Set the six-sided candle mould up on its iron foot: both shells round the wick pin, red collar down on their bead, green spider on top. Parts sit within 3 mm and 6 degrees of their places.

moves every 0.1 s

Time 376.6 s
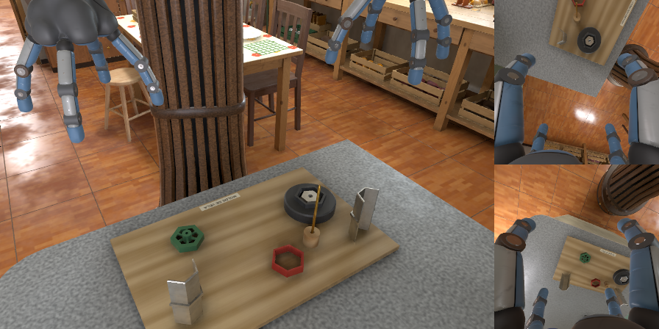C535 R431572398500600500599500512195t500390679i609500679m500609679r391500679e338516444 L564562427500600500401500488195t500610679i610500679m500390679r390500679e613497520

R499499501 L499499501t500499500i499500500m500501500r501500500
R498499505 L497500499t500494500i494500500m500506500r506500500
R498500511 L495502497t500488500i488500500m500512500r512500500
R497500521 L490506491500498500500t500489500i488500500m500512500r512500500
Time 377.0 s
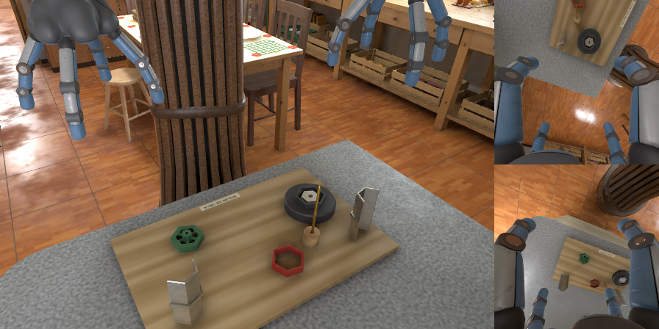C535 R430572402500600500599500512195t500390679i609500679m500609679r391500679e337516445 L563563426500600500401500488181t500601679i601500679m500399679r399500679e613498519

R495499532 L485510484500496500500t500491500i489500500m500511500r511500500
R494499535e488499508 L481513480500492500500t500494500i489500500m500511500r511500500
R494500532e489497508 L479514477499487499500t500495500i489500500m500511500r511500500
R496499525 L480514477499485499500t500495500i489500500m500511500r511500500
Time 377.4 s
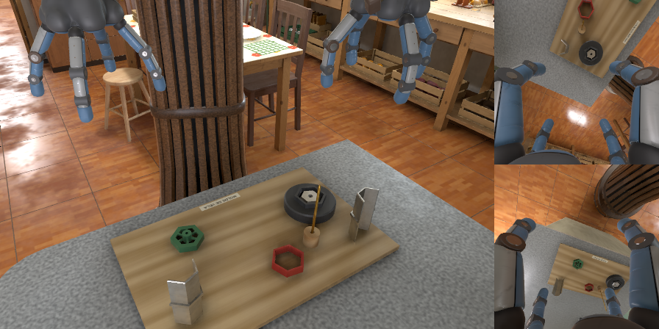C535 R429572415500600499599500512195t500390679i609500679m500609679r391500679e331515449 L555569416500600501404501473159t500592679i587500679m500413679r413500679e609499508

R497499517 L482513479499484500500t500493500i489500500m500511500r511500500
R499500509 L483512481499484500500t500492500i489500500m500511500r511500500
R500500504 L484511482499484500500t500491500i488500500m500512500r512500500
L484511483499484500500t500491500i488500500m500512500r512500500
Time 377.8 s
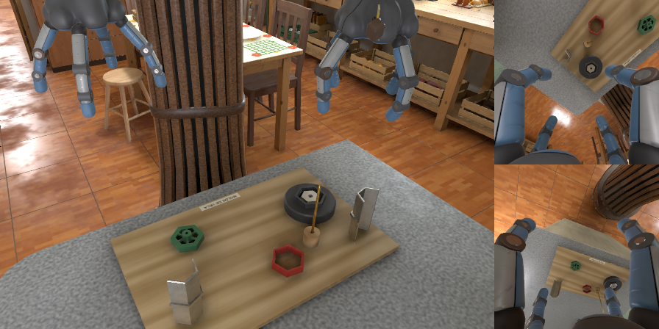C535 R428572418500600500599500512195t500390679i609500679m500609679r391500679e330515450 L548574407500600500413500450136t500582679i573500679m500426679r427500679e603500497

L485510483499485500500t500491500i488500500m500512500r512500500
L485510484500486500500t500491500i488500500m500512500r512500500
L486509485499487500500t500491500i488500500m500512500r512500500
L487510486499487500500t500490500i488500500m500512500r512500500
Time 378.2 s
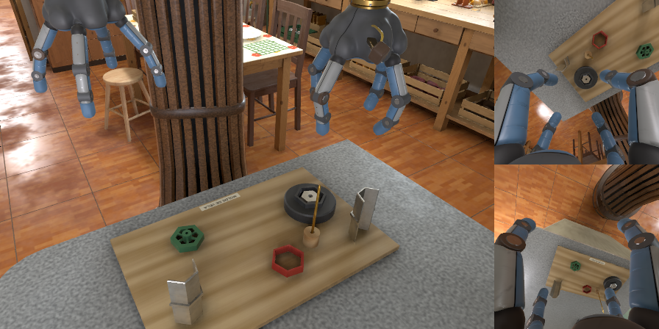C535 R428572418500600500599500512195t500390679i609500679m500609679r391500679e330515450 L542579399500600501426501432110t500570679i559500679m500441679r441500679e598501489

R499499502 L487509487499488500500t500488500i488500500m500512500r512500500
L488509487499488500500t500488500i487500500m500513500r513500500
L489509488499489500500t500488500i487500500m500513500r513500500
L490509489500490500500t500487500i487500500m500513500r513500500
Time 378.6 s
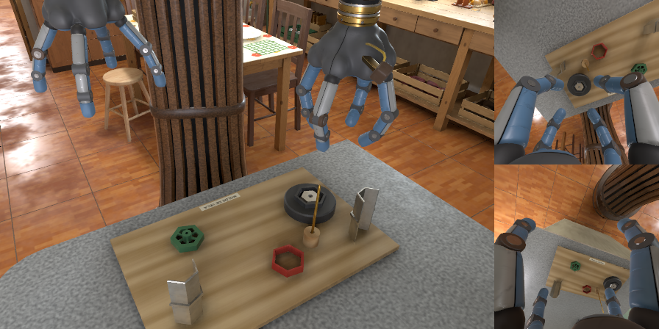C535 R428572418500600500599500512195t500390679i609500679m500609679r391500679e330515450 L537584393500600501440501420080t500555679i544500679m500456679r456500679e593503482

L491510490500490500500t500487500i487500500m500513500r513500500
L491509491499490500500t500487500i487500500m500513500r513500500
L491509492499491500500t500487500i487500500m500513500r513500500
L492510492499493500500t500487499i487500499m500513499r513500499
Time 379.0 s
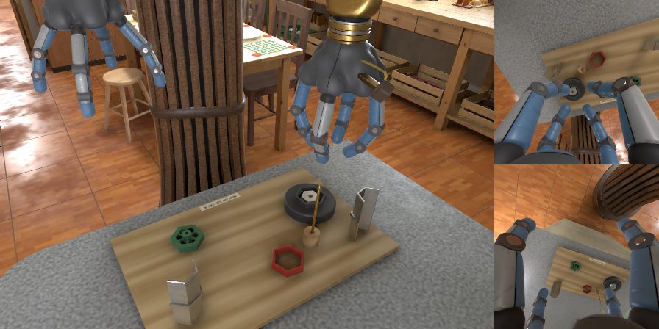C535 R428572418500600500599500512195t500390679i609500679m500609679r391500679e330515450 L534588389500600501452501412048t500538679i529500680m500471680r471500680e590505477

L493510492499494500500t500487499i493500499m500507499r507500499
L493510493500495500500t500487499i495500499m500505499r505500499
L494510494500496500500t500499500
L495510496499497500500t500496497i487500494m500513494r513500494
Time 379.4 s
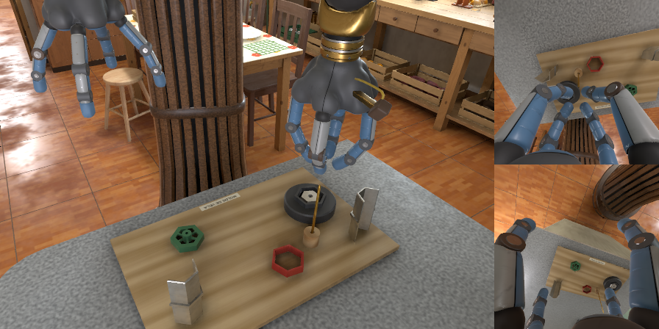C535 R428572418500600500599500512195t500390679i609500679m500609679r391500679e330515450 L531593385500600501458501409031t500528678i522500678m500478678r478500678e586508473

L496510497499498500500t500498500i499500500m500501500r501500500
L497509498t500497501
L498508499500499500500t500499502
L499507500t500501500i501500500m500499500r499500500
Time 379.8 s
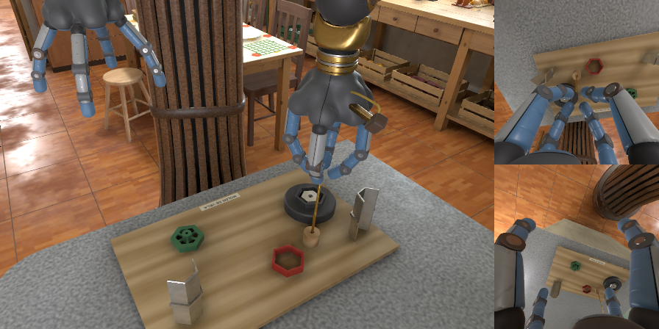C535 R428572418500600500599500512195t500390679i609500679m500609679r391500679e330515450 L530598384500600501460501408026t500525679i521500678m500479678r479500678e585510472

L499506501t500492496i488500494m500512494r512500494
L500505501t500497500i501500501m500499501r499500501
L500504501t500496499i496500499m500504499r504500499
L500502501t500494497i492500496m500508496r508500496
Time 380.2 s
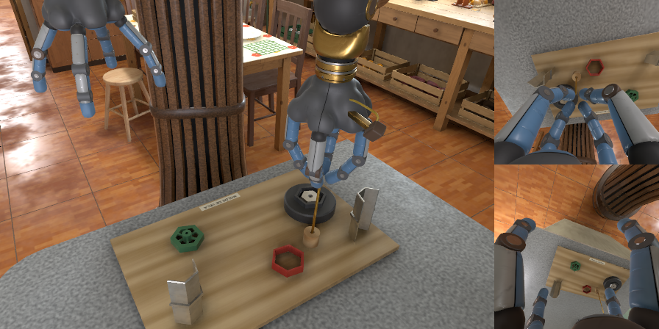C535 R428572418500600500599500512195t500390679i609500679m500609679r391500679e330515450 L530600384500600501460500408018t500520677i517500677m500483677r483500677e585512471

L500501502t500501502i505500502m500495502r495500502
Lt500503502
Lt500505503i509500504m500491504r491500504
hold
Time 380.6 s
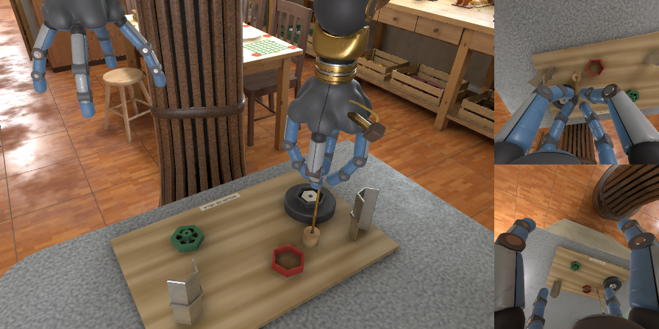C535 R428572418500600500599500512195t500390679i609500679m500609679r391500679e330515450 L530600384500600500460500408024t500522679i522500679m500478679r478500679e585512471

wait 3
R500499502 L499498502
R500498502
hold
R500499502
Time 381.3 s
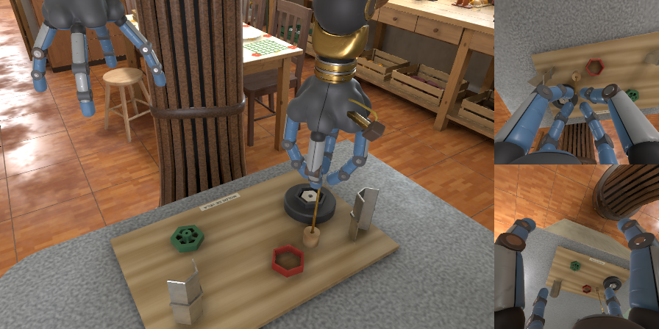C535 R428572419500600500599500512195t500390679i609500679m500609679r391500679e330515450 L530600384500600500460500408025t500522679i522500679m500478679r478500679e585512471

hold
hold
L500501501
L500503501
L500507501499499500500
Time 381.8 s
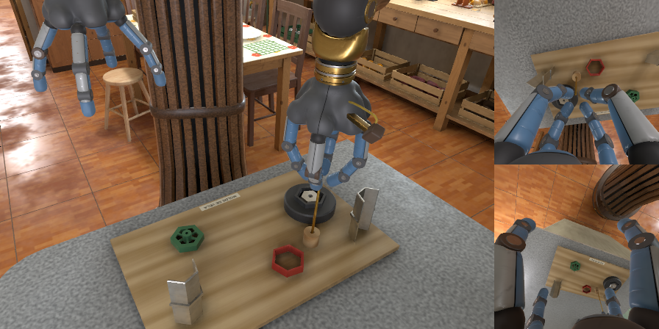C535 R428572419500600500599500512195t500390679i609500679m500609679r391500679e330515450 L530601384500600500460500408025t500522679i522500679m500478679r478500679e585512471

L501512501
L501514501
L500515501
L500514501
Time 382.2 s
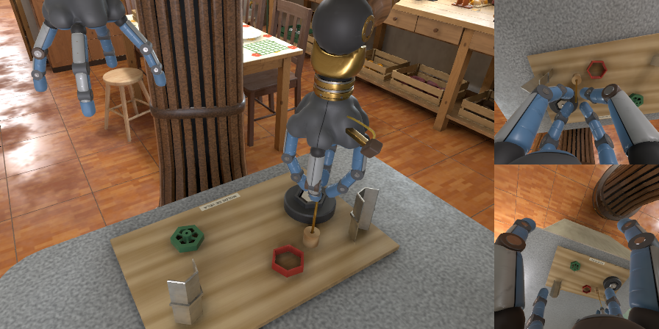C535 R428572419500600500599500512195t500390679i609500679m500609679r391500679e330515450 L530608384500600500461500408025t500522679i522500679m500478679r478500679e586515471

L500512501
L500509501
L500505502
L500502502
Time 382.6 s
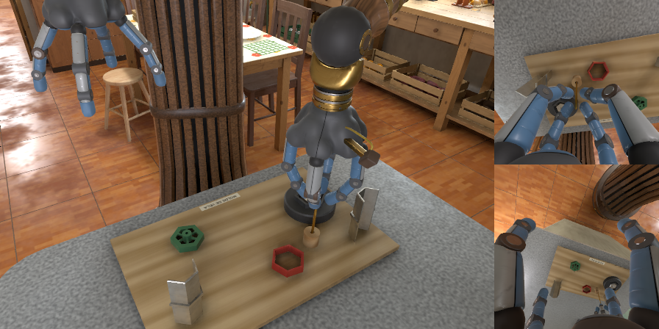C535 R428572419500600500599500512195t500390679i609500679m500609679r391500679e330515450 L530612384500600500461500408025t500522679i522500679m500478679r478500679e586518470

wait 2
Lt500499500
Lt500495500i495500500m500505500r505500500
hold
Lt500495500i495500500m500505500r505500500
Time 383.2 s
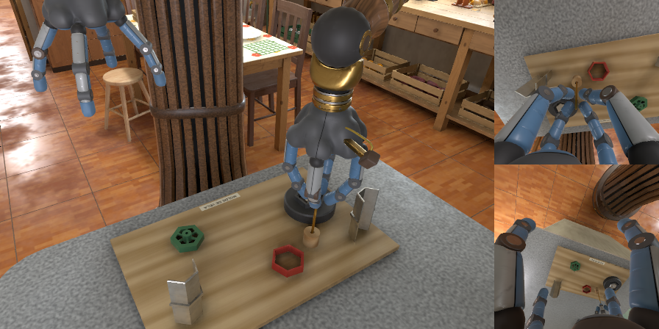C535 R428572419500600500599500512195t500390679i609500679m500609679r391500679e330515450 L530612384500600500461500408018t500518679i519500679m500481679r481500679e586518470

Lt500495500i495500500m500505500r505500500
Lt500495500i495500500m500505500r505500500
Lt500495500i495500500m500506500r505500500
Lt500495500i494500500m500506500r506500500
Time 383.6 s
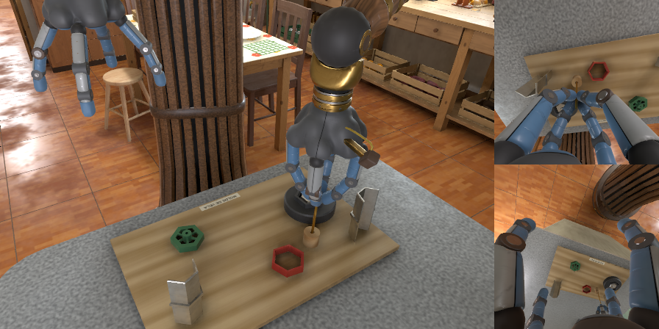C535 R428572419500600500599500512195t500390679i609500679m500609679r391500679e330515450 L530612384500600500461500408007t500513679i514500679m500486679r486500679e586518470

Lt500495500i494500500m500506500r506500500
Lt500494499i493500499m500507499r507500499
Lt500495497i493500496m500508496r507500496
Lt500493495i489500493m500512492r511500493
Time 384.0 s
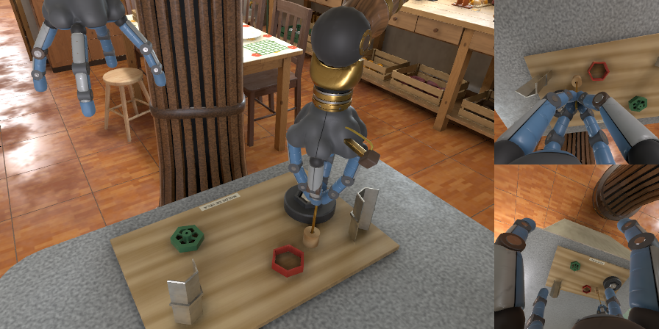C535 R428572419500600500599500512195t500390679i609500679m500609679r391500679e330515450 L530612384500600500461500408001t500510680i510500680m500490680r490500680e586518470

Lt500491493i486500490m500515489r514500490
Lt500490494m500514491
hold
Lm500514492
Lm500515491r514500492
Li486500492
Lt500490494
Li485500491m500516490r515500491
L500496501t500489494m500517490
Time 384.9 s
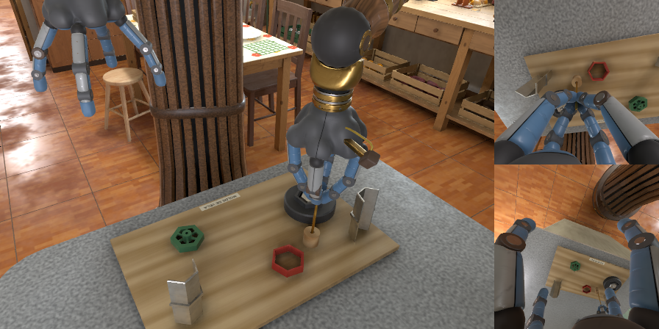C535 R428572419500600500599500512195t500390679i609500679m500609679r391500679e330515450 L530612384500600500461500408000t500509679i510500679m500490679r491500679e586518470

L500490501
L500479501i484500490r516500490
L499468502t500489493m500518489
L500460509r517500490
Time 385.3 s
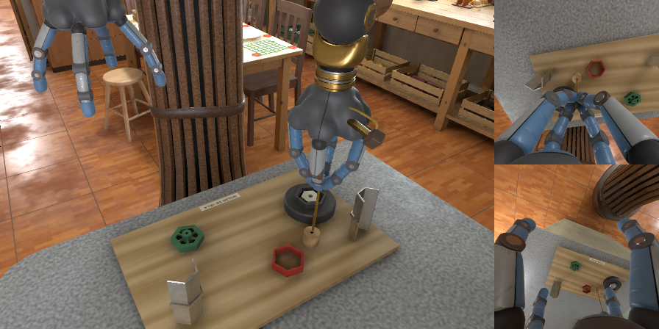C535 R428572419500600500599500512195t500390679i609500679m500609679r391500679e330515450 L530601384500600499461499408000t500509679i510500679m500490679r491500679e586513471

L501457520t500488493i483500490
L503465532500500499500m500519488r517499489
L505481545
L505497548500500500500
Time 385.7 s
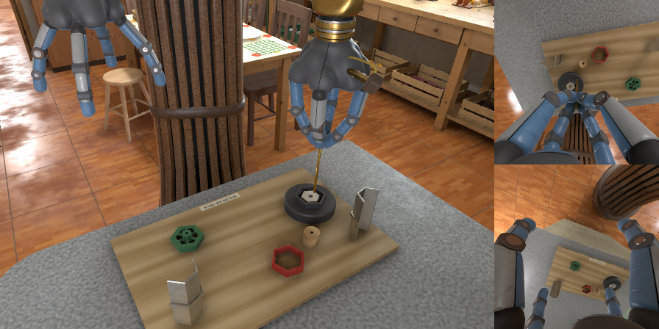C535 R428572419500600500599500512195t500390679i609500679m500609679r391500679e329515450 L531590400501600498461499408000t500509679i510500679m500490679r491500678e592502481

L505509544
L503518533
L501522520501500500500
L500520509
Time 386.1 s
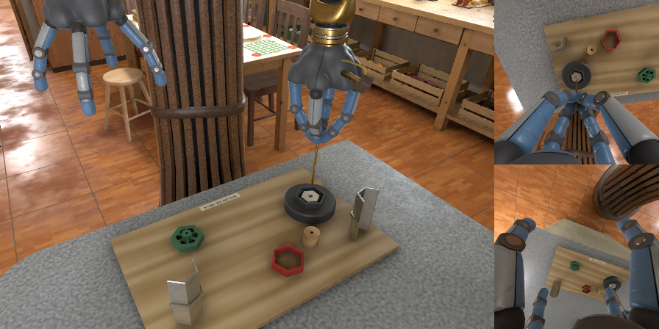C535 R428572419500600500599500512195t500390679i609500679m500609679r391500679e330515450 L532597411501600498460499408000t500509679i510500679m500490679r491500678e599503489

L500514504
L500506502
hold
hold
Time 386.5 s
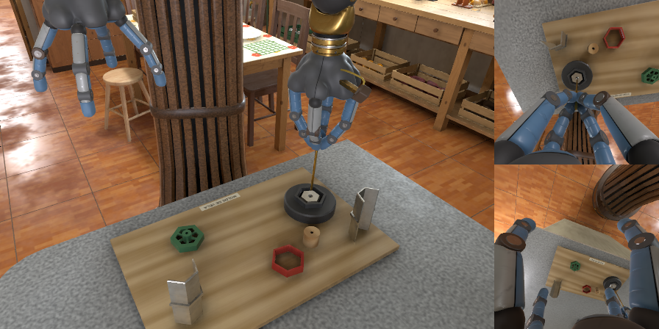C535 R428572419500600500599500512195t500390679i609500679m500609679r391500679e330515450 L533600412501600499461499408000t500509679i510500679m500490679r491500678e599504489

L499499501
hold
hold
L500501501
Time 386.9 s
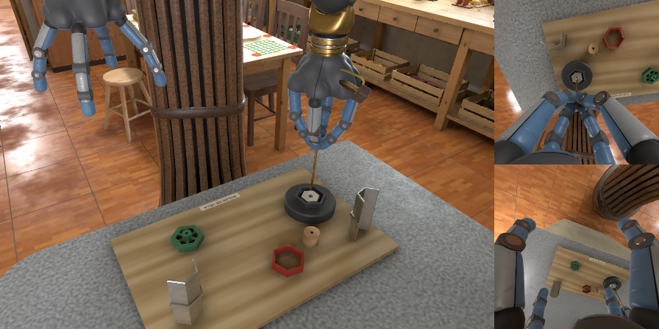C535 R428572419500600500599500512195t500390679i609500679m500609679r391500679e330515450 L533600412501600499461499408000t500509679i510500679m500490679r491500678e599505489

L500503501
L499507500501500499500i483499490m499519488r517500490
L498509499
L498511500
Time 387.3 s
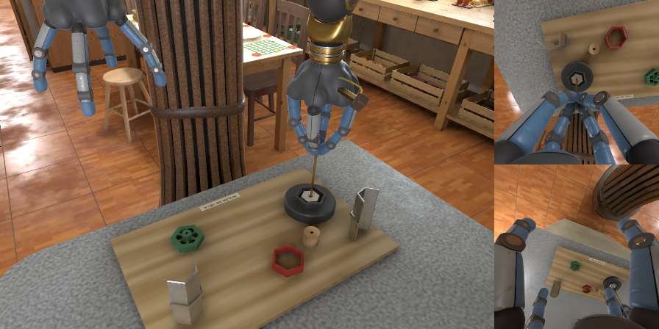C535 R428572419500600500599500512195t500390679i609500679m500609679r391500679e330515450 L532604411502600500461501408000t500509679i510500679m500490679r491500679e598506487

L499511501
L499510502
L500510502
L500510501
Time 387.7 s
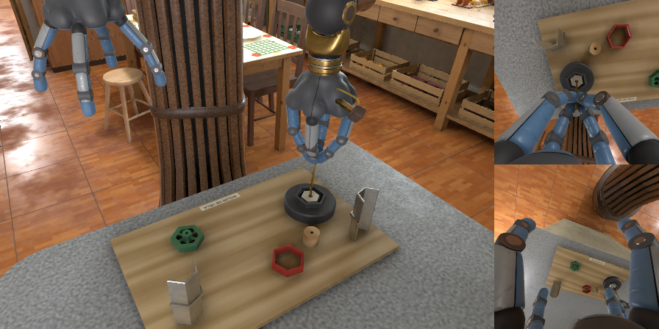C535 R428572419500600500599500512195t500390679i609500679m500609679r391500679e330515450 L532609411502600500461501408000t500509679i510500679m500490679r491500679e599509486

L500508501
L499505501
L499503501
hold
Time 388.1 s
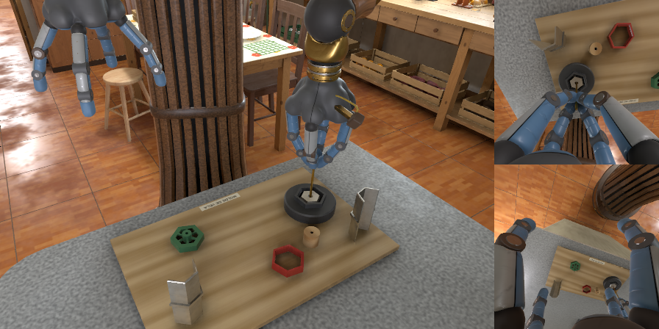C535 R428572419500600500599500512195t500390679i609500679m500609679r391500679e330515450 L532611411502600500461501408000t500509679i510500679m500490679r491500679e598510485

hold
Lt500489493i490499494r511500494
Lt500505501i503499501m500503497r497500501
Lt500538510i552500511m500465509r451500511
Lt500573508i600500501m500426508r392500498
Lt500587499i616501483m500408501r384500484
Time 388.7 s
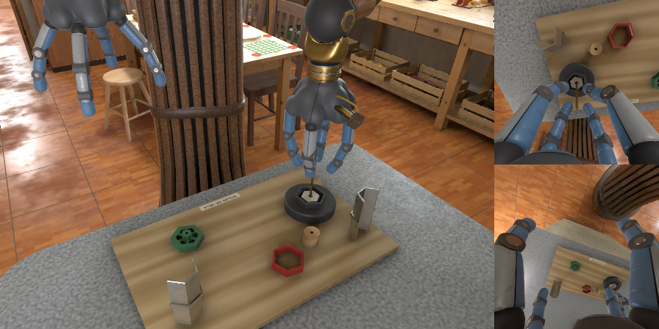C535 R428572419500600500599500512195t500390679i609500679m500609679r391500679e330515450 L532612411502600500461501408066t500546688i554499690m500461687r446500690e598511485

L500499502t500557493i584500474m500433493r410500469
Lt500530492i541500479r458500476
Lt500513495i516500490m500485494r482500487
Li512500490r492500493
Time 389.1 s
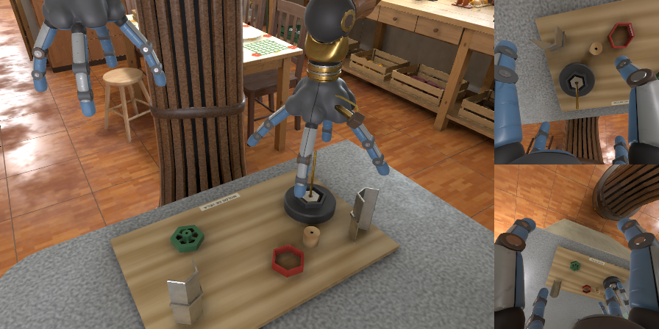C535 R428572419500600500599500512195t500390679i609500679m500609679r391500679e330515450 L532612411502600500461501408193t500607680i636500665m500394681r359500662e599510486

Lt500505498
Lt500493500m500501500
L500495501t500486500m500508500
L500489501t500486500m500512500
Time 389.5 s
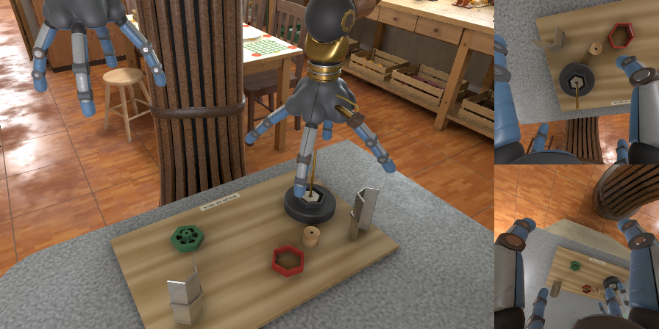C535 R428572419500600500599500512195t500390679i609500679m500609679r391500679e330515450 L532611411502600500461501408189t500603679i645500658m500394679r355500658e599510486

L500480501500499500500t500491500m500511500
L500473500501497501500t500495500m500510499
L504472498501492503500t500496500m500511500
L507475496502487506500t500496500m500511500
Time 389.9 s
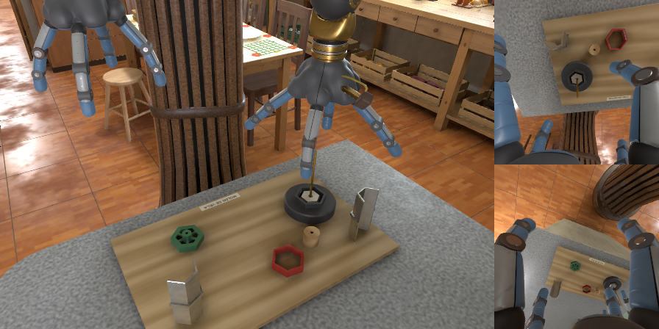C535 R428572419500600500599500512195t500390679i609500679m500609679r391500679e330515450 L533601411500600500466500406164t500592679i646500658m500409679r355500658e599505488

L510482494502484507500t500494500m500512500
L512488492502483507500t500493500m500511500
L512493492501484507500t500492500m500511500
L512496493501484507500t500492500m500512500
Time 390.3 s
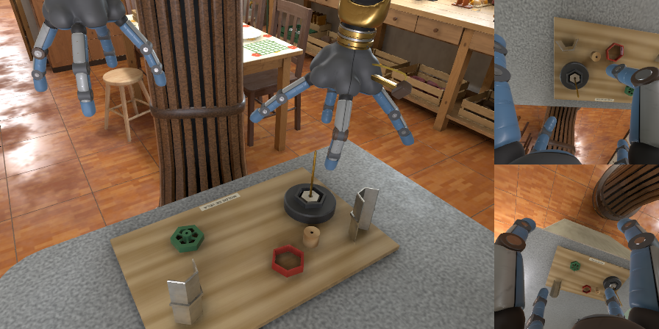C535 R428572419500600500599500512195t500390679i609500679m500609679r391500679e330515450 L538595407489599502490501400142t500584679i646500658m500423679r354500658e602506492

L512498494500485507500t500492500m500512500
L511499493499485507500t500492500m500512500
L511501494499486507500t500492500m500512500
L510502494499487506500t500492500m500512500
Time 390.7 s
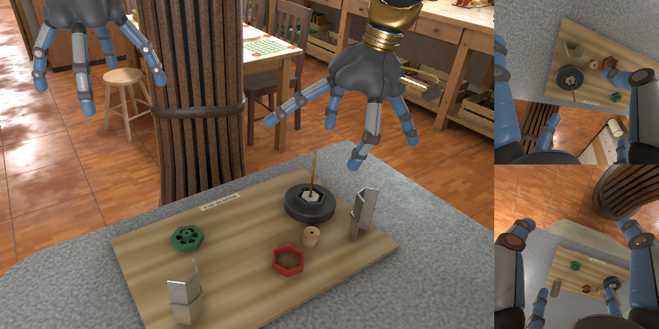C535 R428572419500600500599500512195t500390679i609500679m500609679r391500679e330515450 L542595404478598498513501401118t500574679i646500658m500437679r354500658e606510497

L510502494499487505500t500491500m500512500
L509501494498487505500t500489500m500513500
L508502496498488505500t500488500m500513500
L508503496498488505500t500488500m500513500
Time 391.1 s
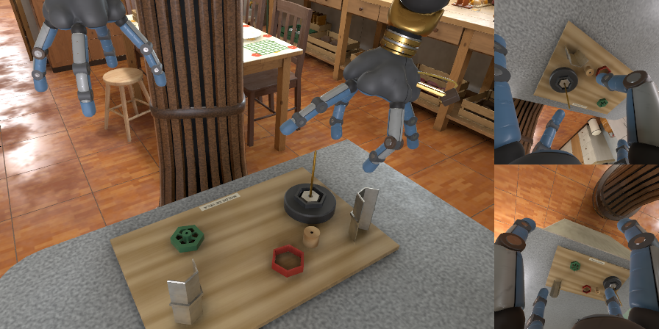C535 R428572419500600500599500512195t500390679i609500679m500609679r391500679e330515450 L547596400472596491532501405090t500561679i646500658m500452679r354500658e610513501

L507503496498489505500t500488500m500513500
L507503497497490504500t500487500m500513500
L506503497497490504500t500487500m500513500
L505503497498490504500t500487500m500513500
